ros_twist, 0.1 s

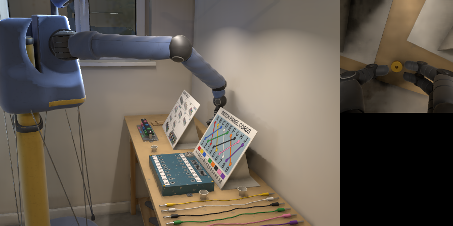R 847 -477 881, -1 0 -100, -5 100 0, 33, tips 0 -29 158, 15 27 160, -15 27 160. Base. Camera -225 -1920 1566, 45 85 -27, 89 -46 2

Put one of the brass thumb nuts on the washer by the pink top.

twist: {linear: {x: -0.004, y: -0.003, z: -0.042}, angular: {x: 0.00, y: 0.00, z: 0.00}}
gripper: {position: 0.033}
thumb: {thumb_x: 0.000, thumb_y: 0.000, thumb_z: 0.000}
index: {index_x: 0.000, index_y: 0.000, index_z: 0.000}
middle: {middle_x: 0.000, middle_y: 0.000, middle_z: 0.000}
cmd_vel: {linear: {x: 0.000, y: 0.000}, angular: {z: 0.00}}
